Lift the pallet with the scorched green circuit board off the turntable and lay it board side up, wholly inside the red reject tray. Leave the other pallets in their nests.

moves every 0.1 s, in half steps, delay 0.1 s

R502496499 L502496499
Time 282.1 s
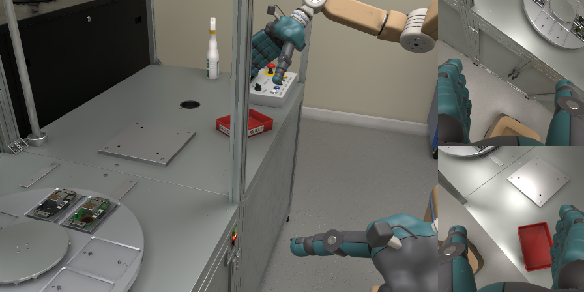C528 R533597570440573467455504589156t500404681i543593684m514593684r486593684l457593684e649566564 L537610350433574511482470594156t500597680i543407683m514407683r486407683l457407683e618507293

hold
L504496499
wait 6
L500494500t500499500i500501500m500501500r500501500l500501500
L492492502504492501500t500494500i500506500m500506500r500506500l500506500
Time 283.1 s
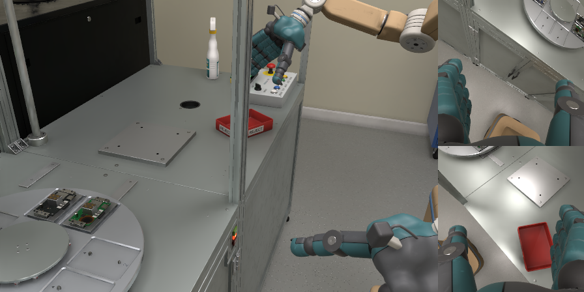C528 R533597570441573467455504589156t500404681i543593684m514593684r486593684l457593684e649566564 L537610350433574511482470594156t500597680i543407683m514407683r486407683l457407683e619507293

L483488505509484501500t500488500i500512500m500512500r500512500l500512500
L468482512513474500500t500488500i500512500m500512500r500512500l500512500
L453478517519466500500t500489500i500511500m500511500r500511500l500511500
L435476527527456500500t500490499i500511500m500511500r500511500l500511500
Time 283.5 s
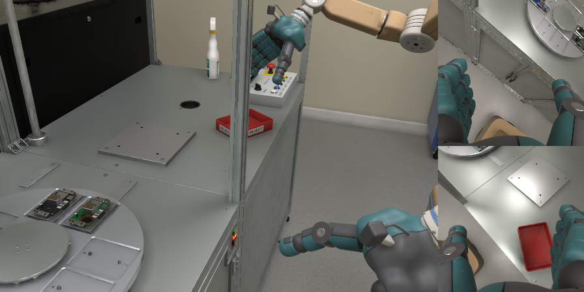C528 R533597570440573467455504589156t500404681i543593684m514593684r486593684l457593684e649566564 L533609351432573508472465589145t500588681i543417684m514417684r486417684l457417684e620513293

L421476536535448497500t500490500i500511500m500511500r500511500l500511500
L412478545541446495500t500490500i500511500m500511500r500511500l500511500
L408480553543448497500t500490500i500511500m500511500r500511500l500511500
L406482560543452497500t500490500i500511500m500511500r500511500l500511500
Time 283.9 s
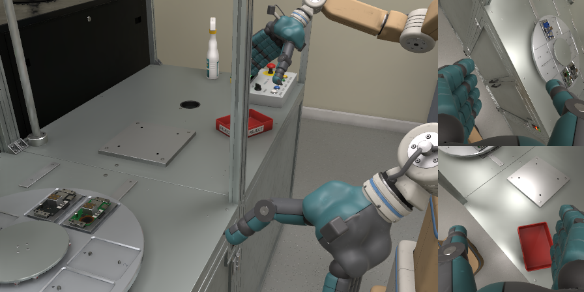C528 R533597570441573467455504589156t500404681i543593684m514593684r486593684l457593684e649566564 L517605358433574500442447562122t500577681i543429684m514429684r486429684l457429684e617542300

L404482566545454496500t500490500i500511500m500511500r500511500l500511500
R504498501 L403482571545454496500t500490500i500511500m500511500r500511500l500511500
L402482575547454496500t500490500i500511500m500511500r500511500l500511500
L402482582547456496500t500490500i500511500m500511500r500511500l500511500
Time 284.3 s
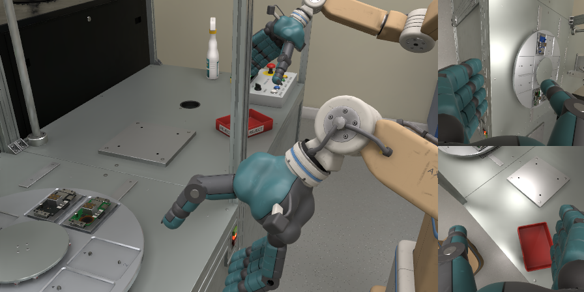C528 R533597570440573467455504589156t500404681i543593684m514593684r486593684l457593684e649566564 L495602372435576501425436517100t500567681i543442684m514442684r486442684l457442684e600569320

L405482583545458496500t500490500i500512500m500512500r500512500l500512500
L407482584543458497500t500490500i500512500m500512500r500512500l500512500
L411482583542458495500t500489500i500512500m500512500r500512500l500512500
L414480584542458493500t500489500i500512500m500512500r500512500l500512500
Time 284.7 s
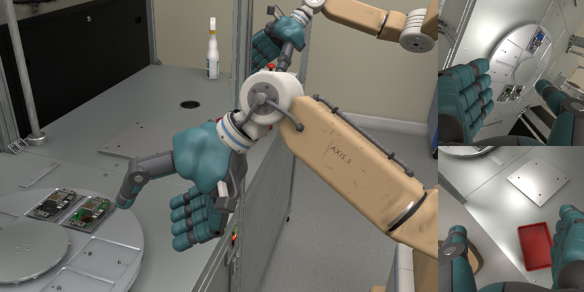C528 R533597570440573467455504589156t500404681i543593684m514593684r486593684l457593684e650565564 L474600391437578507424442471077t500557681i543455684m514455684r486455684l457455684e580579345

L416480586542460493500t500489500i500513500m500513500r500513500l500513500
L417480589542460493500t500488500i500506500m500506500r500506500l500506500
L420480591542458493500t500488500i500506500m500506500r500506500l500506500
L422478592543458490500t500487500i500504500m500504500r500504500l500504500
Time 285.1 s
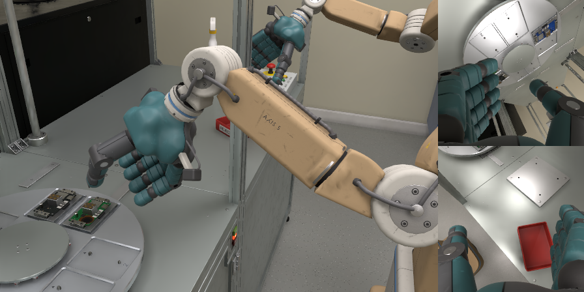C528 R533597570440573467455504589156t500404681i543593684m514593684r486593684l457593684e650565564 L455596411440579513436462433052t500546681i543468684m514468684r486468684l457468684e563576367

L423476594545458490500t500491500i500501500m500501500r500501500l500501500
L427474593545458490500t500494498i500504499m500504499r500504499l500504499
L432474591544460488500t500497499i500501500m500501500r500501500l500501500
L446476580541464489500t500496499
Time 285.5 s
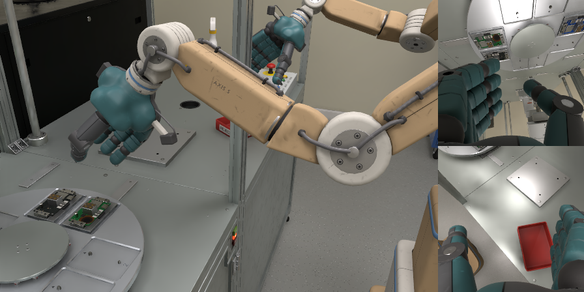C528 R533598570440573467455504589156t500404681i543593684m514593684r486593684l457593684e650565565 L438592433442579520459493409039t500536681i543471684m514471684r486471684l457471684e549565386

L457478564535468491500t500491498i500503499m500503499r500503499l500503499
L470484543528476495500t500498500i500500499m500500499r500500499l500500499
L479486528520484498500t500498500i500501500m500501500r500501500l500501500
L492494507510492499500i500499501m500499501r500499501l500499501
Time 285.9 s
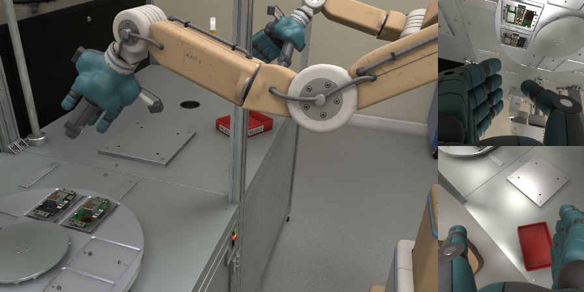C528 R533598570440573467455504589156t500404681i543593684m514593684r486593684l457593684e650565565 L428588450443578527482520404031t500531680i543474683m514474683r486474683l457474683e541552398

L498496494
Li500499500m500499500r500499500l500499500
hold
hold
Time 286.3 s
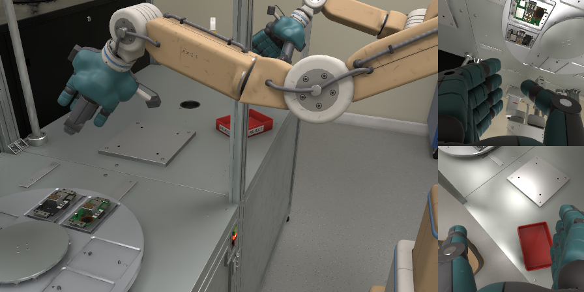C528 R533597570440573467455504589156t500404681i543593684m514593684r486593684l457593684e650565565 L426588452443577528485524404033t500531680i543472684m514472684r486472684l457472684e540550400

hold
L504496492
L505496490
hold
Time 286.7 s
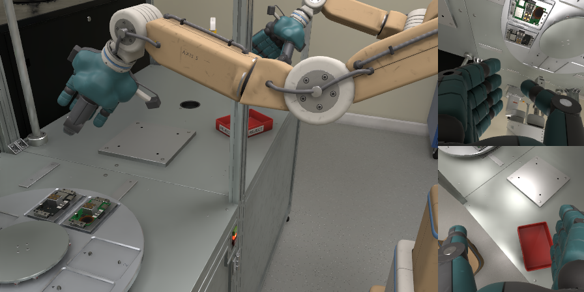C528 R533597570441573467455504589156t500404681i543593684m514593684r486593684l457593684e650565565 L426588452442577528485524404033t500531680i543472683m514472683r486472683l457472683e540550399

L504496494
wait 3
L503498497
R503494497e485506499 L503502497e494492508
Re484508501 L503508497e494500508
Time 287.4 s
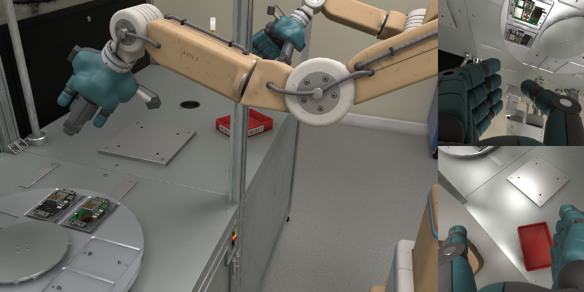C528 R533597570440573467455504589156t500404681i543593684m514593684r486593684l457593684e650565565 L427588451442577528485524404033t500531680i543472683m514472683r486472683l457472683e540551399

Re484512503 L505514496e494504508
R501494497e482514504 L503518497e494508508
Re483516505 L503522497e494512508
Re483518507 L503526497e494516508
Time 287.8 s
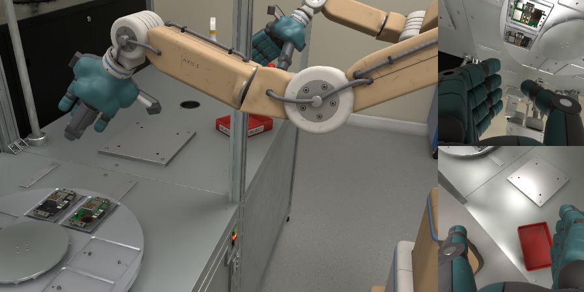C528 R533597570440573467455504589156t500404681i543593684m514593684r486593684l457593684e650567566 L427591451442577528485524404033t500531680i543472683m514472683r486472683l457472683e540554399

Re482520508 L503528497e494520508
R501494497e482522510 L503534497e494524508
Re482522510 L503536497e494528508
Re480524511 L503538497e494530508
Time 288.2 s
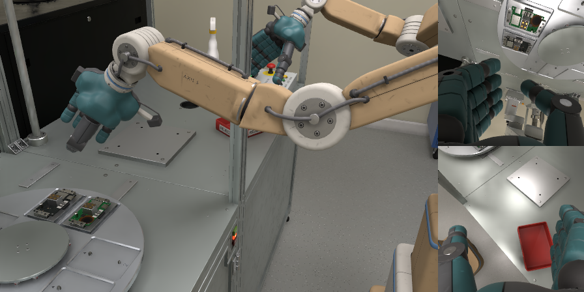C528 R533597570440573467455504589156t500404681i543593684m514593684r486593684l457593684e650571569 L427598451442577528485524404033t500531680i543472683m514472683r486472683l457472683e540562399

Re480524511 L503540497e494532508
Re480524511 L503540495e494532508
Re480524511 L503540495e494532508
Re480524509 L503540497e494532508
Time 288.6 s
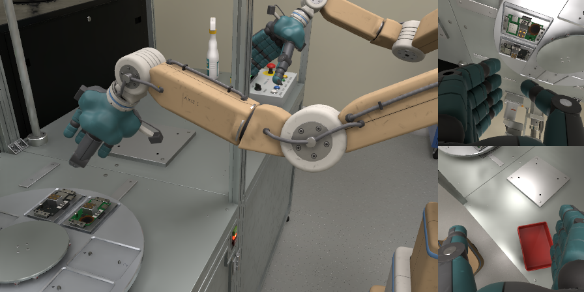C528 R533597570441573467455504589156t500404681i543593684m514593684r486593684l457593684e649575572 L427608451442577528485524404033t500531680i543472683m514472683r486472683l457472683e540571399

Re480524509 L505540496e494532508
Re479524507 L503538497e494532508
Re479524507 L503536497e492532509
R501496497e479524507 L503534497e492528509
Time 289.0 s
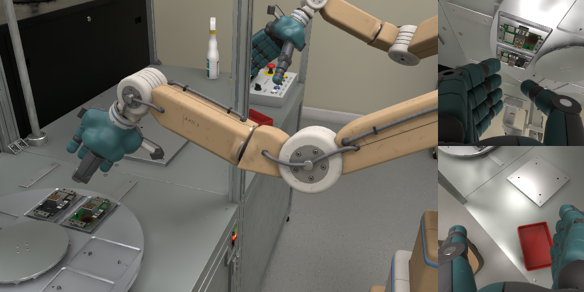C528 R533597570441573467455504589156t500404681i543593684m514593684r486593684l457593684e649579575 L427617451442577528485524404033t500531680i543472683m514472683r486472683l457472683e540581399

Re478522505 L503530497e494524508
Re480520502 L503526497e494520508
Re480520502 L503524497e494516508
Re481518500 L503520497e494512508
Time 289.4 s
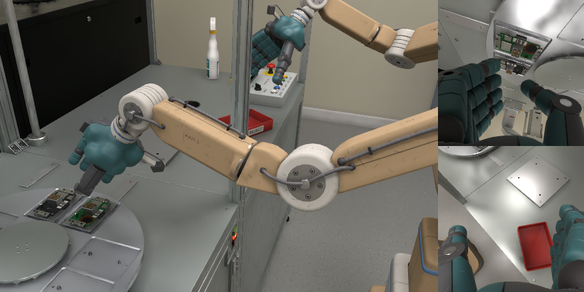C528 R533597570440573467455504589156t500404681i543593684m514593684r486593684l457593684e648583577 L427624451442577528485524404033t500531680i543472683m514472683r486472683l457472683e540589399

R501498497e481516500 L503514497e494506508
Re482514497 L503508497e494502508
L503504497e494496508
hold
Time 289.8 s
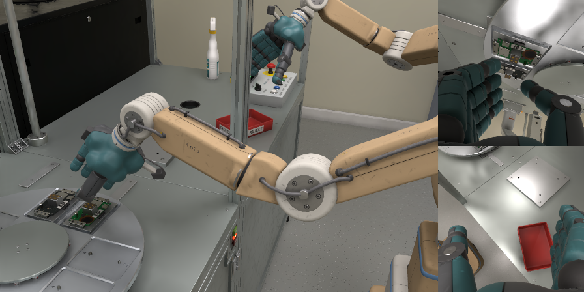C528 R533597570440573467455504589156t500404681i543593684m514593684r486593684l457593684e647584579 L427629451442577528485524404033t500531680i543472683m514472683r486472683l457472683e540593398

hold
L501502502500498500500t500502500i500498500m500498500r500498500l500498500
L499508504499496503500t500507500i500493500m500493500r500493500l500493500
L499512509499494503500t500513500i500487500m500487500r500487500l500487500
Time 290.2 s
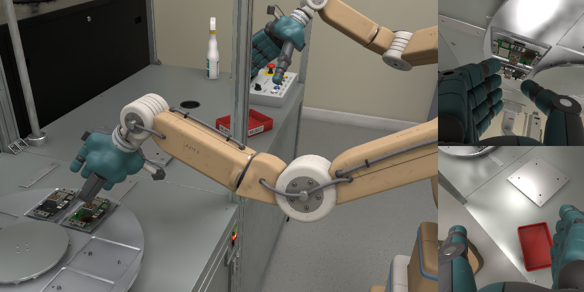C528 R533597570440573467455504589156t500404681i543593684m514593684r486593684l457593684e647584579 L427629451442577528486524404034t500531680i543472683m514472683r486472683l457472683e539593399

L499516511498492501500t500515500i500485500m500485500r500485500l500485500
L497516511496492501500
L497516511497492503500
L497516511497492503500
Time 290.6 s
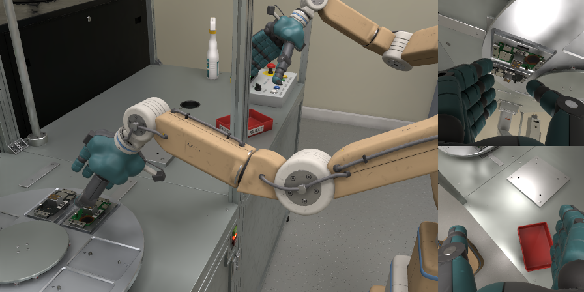C528 R533597570440573467455504589156t500404681i543593684m514593684r486593684l457593684e647585579 L425633453440577524490522403057t500542680i543459684m514459684r486459684l457459684e540593403

L497518511497492503500
L497516511497492503500
L499514511497492503500
L501510508497494503500
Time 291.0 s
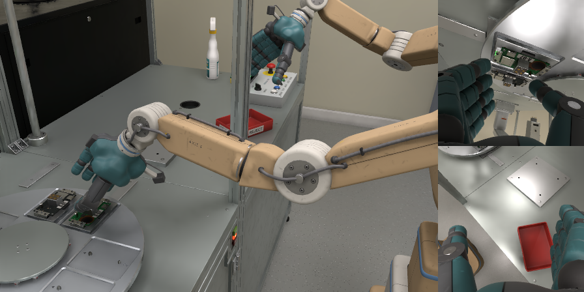C528 R533597570440573467455504589156t500404681i543593684m514593684r486593684l457593684e647585579 L424638457437576517496519402065t500547680i543456683m514456683r486456683l457456683e540591408

L502508508
L504508501498498501500
L505512496
L504512494
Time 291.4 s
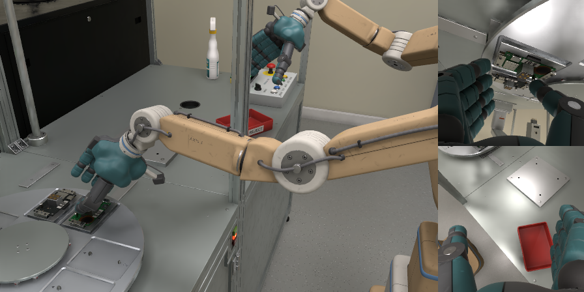C528 R533597570440573467455504589156t500404681i543593684m514593684r486593684l457593684e647585579 L423641459436576514499517401066t500547680i543456683m514456683r486456683l457456683e540588412

L505506496
L505502496
L507502496
hold
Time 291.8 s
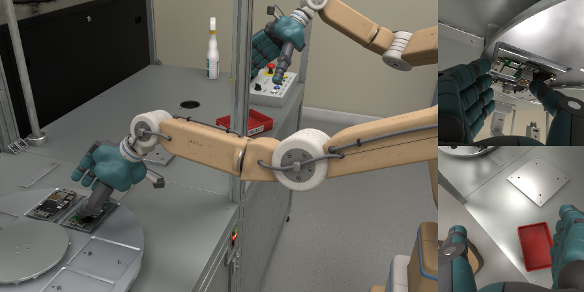C528 R533597570440573467455504589156t500404681i543593684m514593684r486593684l457593684e647585579 L423643459436576514499517401066t500547680i543456683m514456683r486456683l457456683e540588413

hold
L509500495t500495500i500506500m500506500r500506500l500506500
Lt500489500i500511500m500511500r500511500l500511500
Lt500488500i500512500m500512500r500512500l500512500
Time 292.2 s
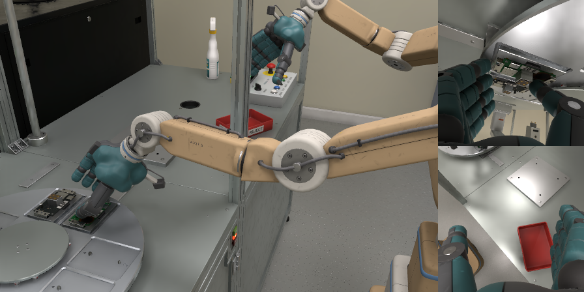C528 R533597570440573467455504589156t500404681i543593684m514593684r486593684l457593684e647585579 L423643459436575514499517402063t500546680i543457684m514457684r486457684l457457684e540588412

Lt500499500i500500499m500500499r500500499l500500499
Lt500498500i500497500m500497500r500497500l500497500
L507504496t500497499i500497500m500497500r500497500l500497500
Lt500493499i500502500m500502500r500502500l500502500
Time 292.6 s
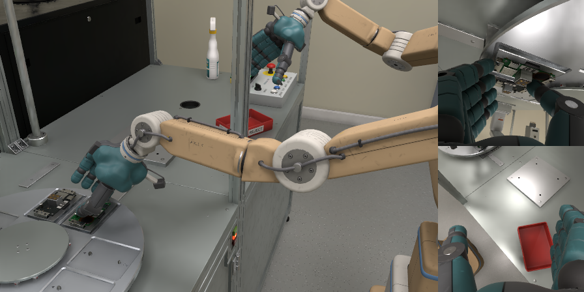C528 R533597570440573467455504589156t500404681i543593684m514593684r486593684l457593684e647585578 L423643458436575514499518402055t500542680i543461683m514461683r486461683l457461683e540588412

L507502496500500500500i500503500m500503500r500503500l500503500
L508502498
L508502498
Lt500491499i500503500m500503500r500503500l500503500
Lt500490498
Li500504499m500504499r500504499l500504499
Lt500489498
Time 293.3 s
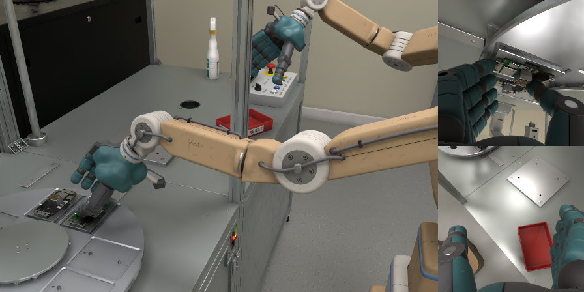C528 R533597570440573467455504589156t500404681i543593684m514593684r486593684l457593684e647585578 L423643458436575514500518402052t500541680i543463683m514463683r486463683l457463683e540589412

Lt500488497
L508500498
L507498496t500487497i500504499m500504499r500504499l500504499
L507494496
L505490496t500487497i500505499m500505499r500505499l500505499
L505484496
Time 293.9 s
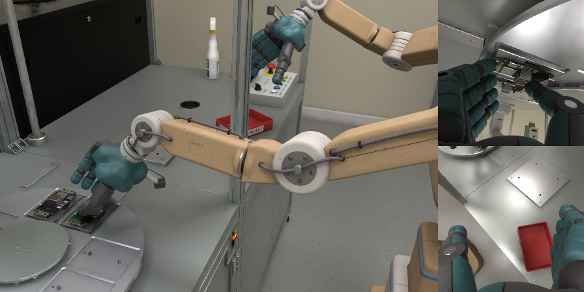C528 R533597570441573467455504589156t500404681i543593684m514593684r486593684l457593684e647585578 L423643458436576514500518402049t500538679i543464683m514464683r486464683l457464683e540589412

L505478496t500488497i500506499m500506499r500506499l500506499
L507478496t500492499
L505474496t500494500i500504500m500504500r500504500l500504500
L505480496t500494500i500504500m500504500r500504500l500504500
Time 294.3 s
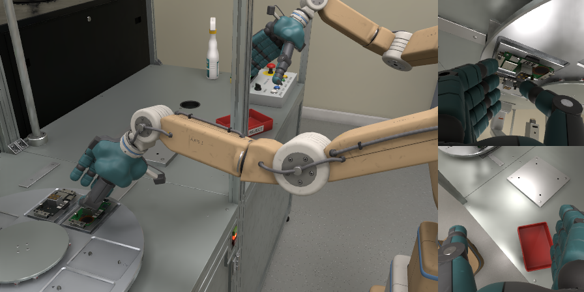C528 R533597570441573467455504589156t500404681i543593684m514593684r486593684l457593684e647585579 L423639458436576514499518402033t500528677i543469682m514469682r486469682l457469682e540589411

Lt500505503i500501501m500501501r500501501l500501501
Lt500500501
Lt500507503i500499501m500499501r500499501l500499501
R503496497 L505496496i500500501m500500501r500500501l500500501
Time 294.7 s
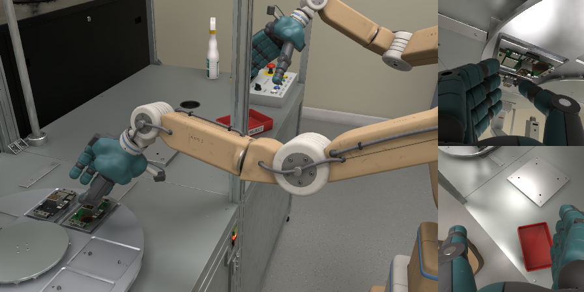C528 R533597570441573467455504589156t500404681i543593684m514593684r486593684l457593684e647585579 L423638458436576514499517402031t500527679i543471683m514471683r486471683l457471683e540589411

L510488491
L514476485
L513470483
L512472484
